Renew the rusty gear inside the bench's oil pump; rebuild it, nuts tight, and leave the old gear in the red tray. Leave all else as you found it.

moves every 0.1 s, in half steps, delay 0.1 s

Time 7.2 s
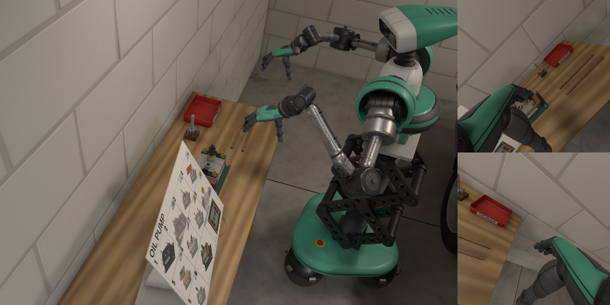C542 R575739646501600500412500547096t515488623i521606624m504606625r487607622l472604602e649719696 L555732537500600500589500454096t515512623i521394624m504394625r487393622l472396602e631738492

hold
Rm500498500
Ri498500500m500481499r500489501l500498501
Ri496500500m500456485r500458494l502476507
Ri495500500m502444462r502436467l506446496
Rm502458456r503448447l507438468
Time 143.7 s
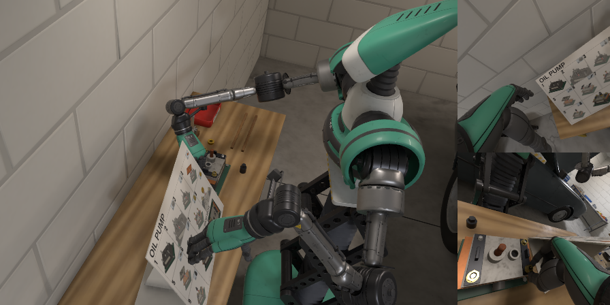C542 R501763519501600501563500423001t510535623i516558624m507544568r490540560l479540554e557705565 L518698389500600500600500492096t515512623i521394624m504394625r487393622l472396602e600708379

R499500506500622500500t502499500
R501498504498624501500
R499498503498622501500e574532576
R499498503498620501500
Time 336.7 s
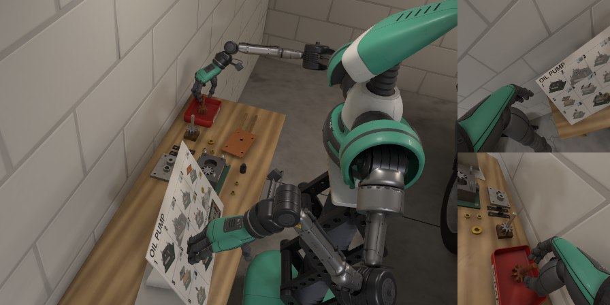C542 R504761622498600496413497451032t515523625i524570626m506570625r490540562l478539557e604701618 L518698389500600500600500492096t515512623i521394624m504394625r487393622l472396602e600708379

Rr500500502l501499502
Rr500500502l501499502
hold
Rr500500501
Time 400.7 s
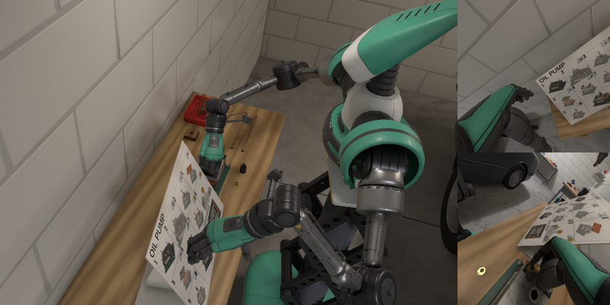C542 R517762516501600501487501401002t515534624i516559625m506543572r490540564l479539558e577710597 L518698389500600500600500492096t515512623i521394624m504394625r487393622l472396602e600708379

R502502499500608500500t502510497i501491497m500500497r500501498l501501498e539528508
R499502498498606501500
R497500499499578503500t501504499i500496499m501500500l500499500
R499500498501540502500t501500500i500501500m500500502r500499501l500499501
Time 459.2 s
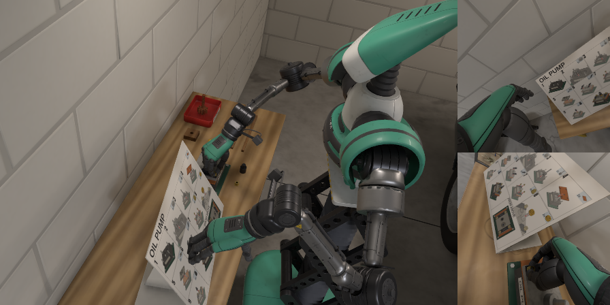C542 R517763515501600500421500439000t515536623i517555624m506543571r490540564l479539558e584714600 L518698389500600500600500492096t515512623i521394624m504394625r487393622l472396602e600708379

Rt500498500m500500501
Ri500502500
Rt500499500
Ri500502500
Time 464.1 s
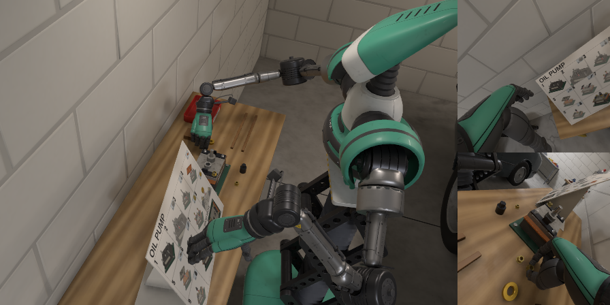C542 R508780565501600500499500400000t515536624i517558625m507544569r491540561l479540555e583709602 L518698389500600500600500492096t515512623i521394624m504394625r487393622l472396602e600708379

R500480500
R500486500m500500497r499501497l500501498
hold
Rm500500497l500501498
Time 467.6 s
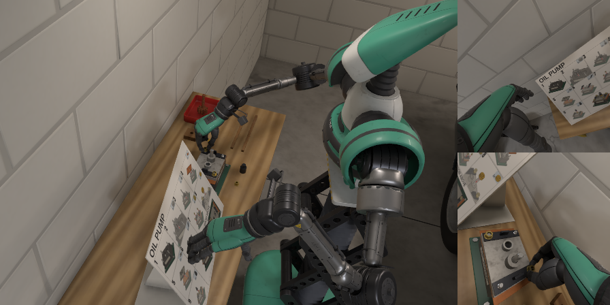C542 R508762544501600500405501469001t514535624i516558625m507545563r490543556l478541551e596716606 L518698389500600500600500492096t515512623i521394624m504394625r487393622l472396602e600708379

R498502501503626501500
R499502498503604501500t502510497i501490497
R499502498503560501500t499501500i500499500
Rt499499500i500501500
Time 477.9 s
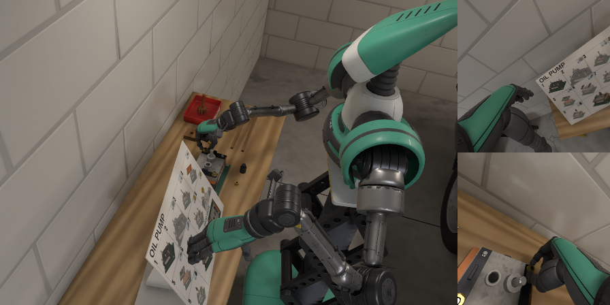C542 R507762544501600501412500547004t514533623i516560625m507544567r490540559l478540553e595734582 L518698389500600500600500492096t515512623i521394624m504394625r487393622l472396602e600708379

R502500499t500496500
Rt499496500
hold
Rt499495501
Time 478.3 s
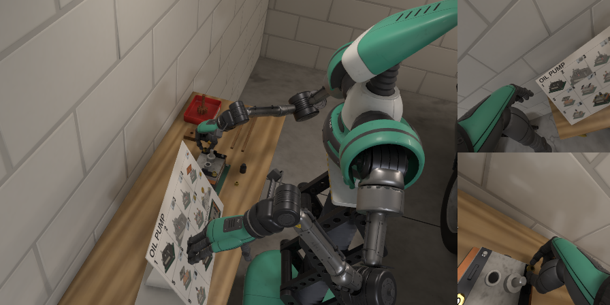C542 R507762544501600501412500547005t514533623i516561625m507544567r490540559l478540553e595734582 L518698389500600500600500492096t515512623i521394624m504394625r487393622l472396602e600708379

hold
Rt499495501
Rt499494501
hold
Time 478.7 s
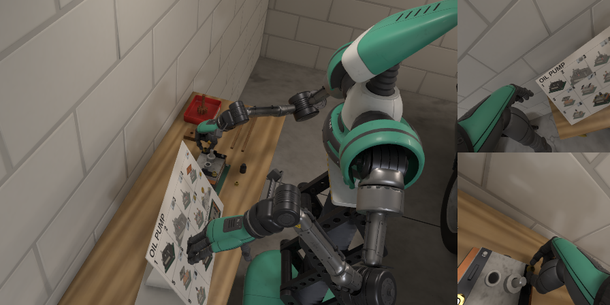C542 R507762544501600501412500547005t514532623i516561625m507544567r490540559l478540553e595734582 L518698389500600500600500492096t515512623i521394624m504394625r487393622l472396602e600708379

Rt499494502
hold
R502500499500498500500t499494502
R503502498500466500500t499493501
R506502498500426500500
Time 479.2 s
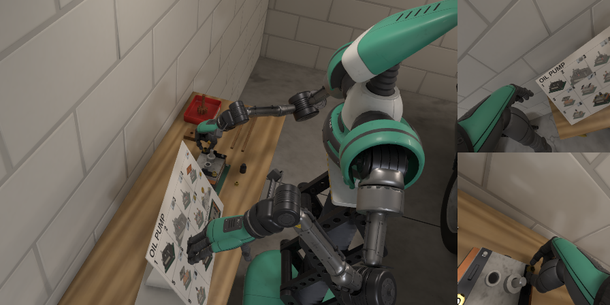C542 R507762544501600501411500545006t514532624i516561625m507544567r490540559l478540553e595734582 L518698389500600500600500492096t515512623i521394624m504394625r487393622l472396602e600708379

R507502500500402500500
R507502503498394501500
R507502503498394501500t495491502
R505500504498394501500t497490502
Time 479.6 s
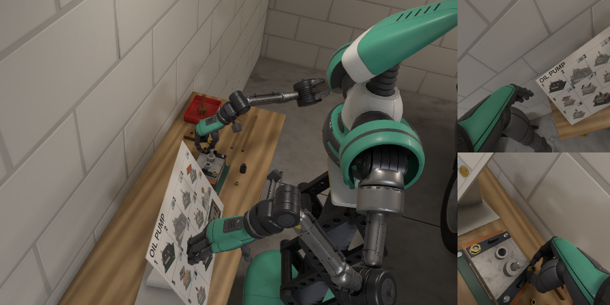C542 R508762544501600502402502480007t514531624i516561625m507544567r490540559l479540553e599727595 L518698389500600500600500492096t515512623i521394624m504394625r487393622l472396602e600708379

R501498502498394501500t499496501
R499498503497394499500t501503499
R498498501497394499500t502506499
R498498501497392499500i500498500
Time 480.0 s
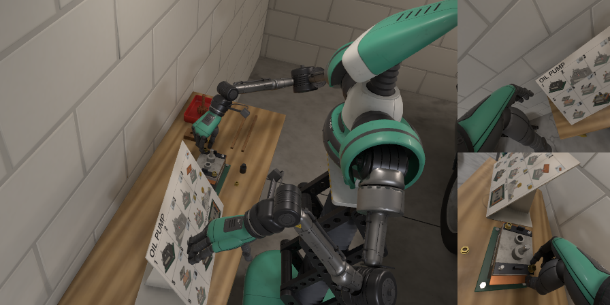C542 R508763544501600502441503419012t513526624i516562625m507544567r490540559l479540553e595718603 L518698389500600500600500492096t515512623i521394624m504394625r487393622l472396602e600708379

R498496501497392499500t501504499i500498499
R498496501497396499500t502501500i500501500m499499507r500500507l500499506
R500498500498428501500t501503500
R500498500498468501500
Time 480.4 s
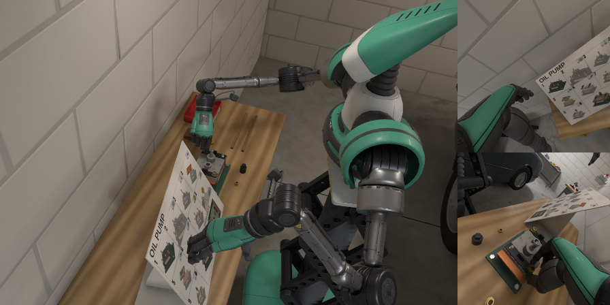C542 R508763544501600501510501400007t515531624i516562625m506543571r490540562l479539556e581715596 L518698389500600500600500492096t515512623i521394624m504394625r487393622l472396602e600708379

Rt500503500i499501500
R501498502500504500500t500499500
R500500500502540499500t501505499i501494499m500500499r500500499
R500502500502584499500t501512496i502487496m500500497r500500497l501500497
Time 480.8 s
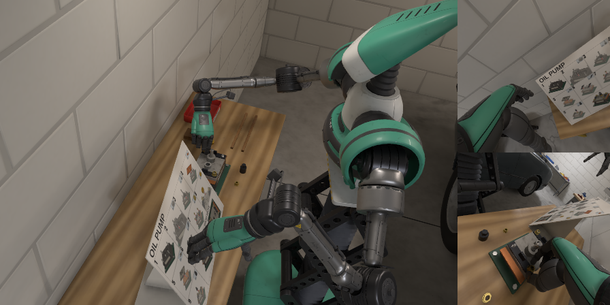C542 R508762544501600501513501401006t515532624i515563625m506543574r490540566l478539559e578714594 L518698389500600500600500492096t515512623i521394624m504394625r487393622l472396602e600708379

R502502499500612500500t502518494i503481494
R503500498499618503500t502517494i502484494m500500497r500500497
R503500498499618503500t503517494m500500497r500500497l501500498e571532513
R502502499500618500500m500500497l500500498e558546486
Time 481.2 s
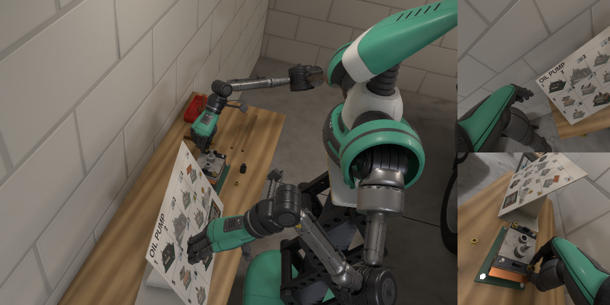C542 R508762544501600501441502419001t514535623i516559624m506543571r490540562l479539556e591716603 L518698389500600500600500492096t515512623i521394624m504394625r487393622l472396602e600708379

R501502497500620500500m500500497r500500497l500500498
R501502497501622502500m500500497r500500497l500500498
R501502497501624502500
R499502498500624500500t504516495m500500498l500500498
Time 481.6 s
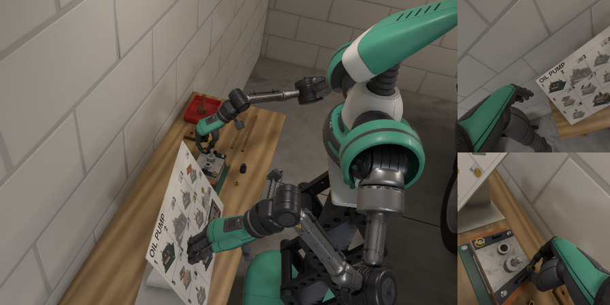C542 R508762544501600500401501489000t514536623i516559624m506543567r491540559l479539554e600726597 L518698389500600500600500492096t515512623i521394624m504394625r487393622l472396602e600708379

R499500498502594499500t502507498i501493498m500500499l500500499
R501500497503550501500t499500500i500501500m500500501r500500501l500500501
Rt500499500
Rt500498500i500501500
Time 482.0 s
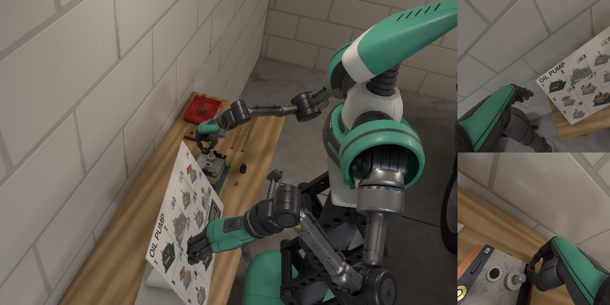C542 R508762544500600500409500542002t513535623i516560625m506543566r491540559l479539553e597734583 L518698389500600500600500492096t515512623i521394624m504394625r487393622l472396602e600708379

R501502502502470499500
R502502499502424499500
R503502501500390500500
R504500502500380500500
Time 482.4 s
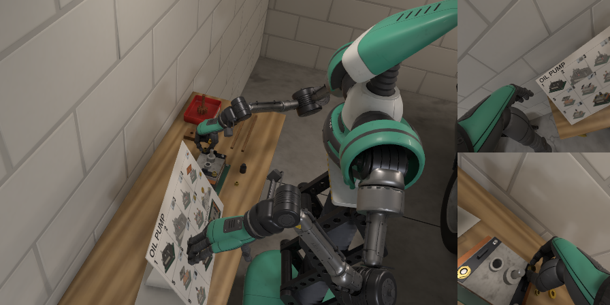C542 R508762543501600502401501511001t515535623i516561625m506543567r491540559l479539554e599732588 L518698389500600500600500492096t515512623i521394624m504394625r487393622l472396602e600708379

R503500505498378501500t499497500
R501500504497378499500t499497500
R499500503497380499500
R499498503497380499500i500499499
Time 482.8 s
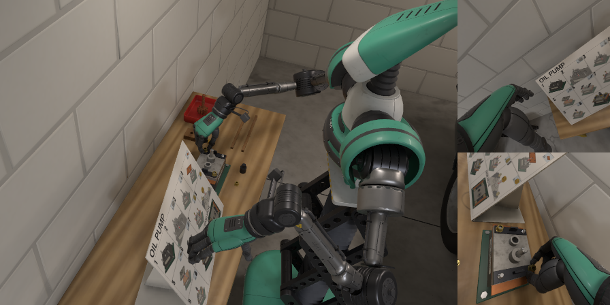C542 R508763544501600502426502432005t514532623i516562625m506543567r491540559l479539554e597721602 L518697389500600500600500492096t515512623i521394624m504394625r487393622l472396602e600708379

R498498501497378499500t500501500
R498496501497378499500t501499501i499502500m500500503r500500502l500500502
R500496500496408501500t501502501i499503501m500500507r499500507l500500506
R500496500497454499500i499504501
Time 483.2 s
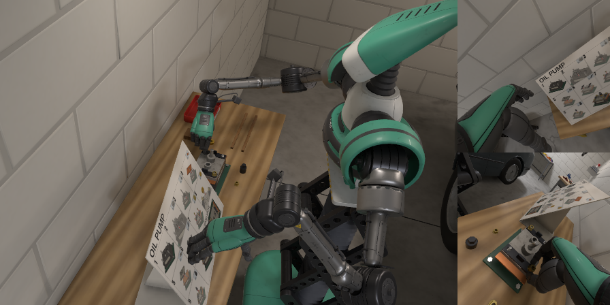C542 R508763544501600501500501400006t514532624i515563625m506543569r491540561l479539555e583716597 L518698389500600500600500492096t515512623i521394624m504394625r487393622l472396602e600708379

R501498502500490500500t501504501
Rt501503499i501496499r500501501
R502500499500532500500t501506498i501492498m500500498r500501498l500500498
R501502497500576500500t501507497i501490498m500500497r500500497
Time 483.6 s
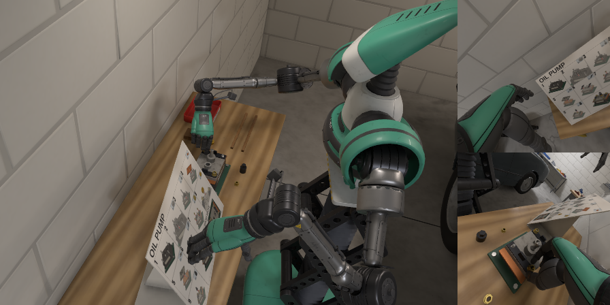C542 R508762545500600501509501400004t515534624i515564625m506543574r490540566l479539560e579715595 L518698389500600500600500492096t515512623i521394624m504394625r487393622l472396602e600708379

R502502499500608500500t501508498i501492499m500500497r500500497l501500497
R502500499500618500500t501509497i501493498m500500497r500500497l501500497e577518538
R502500499500618500500t501510497i501492497m500500497r500500497
R501502497500618500500t502511497i501490497m500500497l500500498
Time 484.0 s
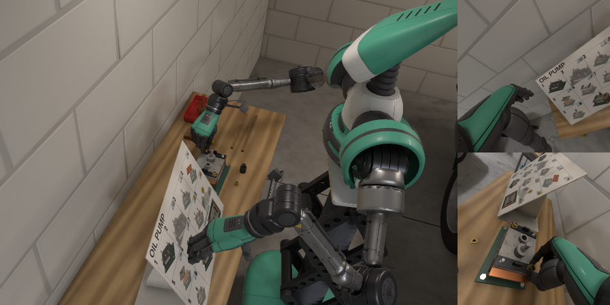C542 R508763544501600501440502420001t514535624i516560625m506543570r490540562l479540556e592718602 L518698389500600500600500492096t515512623i521394624m504394625r487393622l472396602e600708379

R499502498501618502500t503512497i502489497m500500497r500501498l500501498e536542474
R499502498501622502500t503513496i502488496r500501498
R499502498501624502500t503515495i502488495m500501498r500501498l500501498
R499502498501626502500i502486495m500501498r500501498l500501498
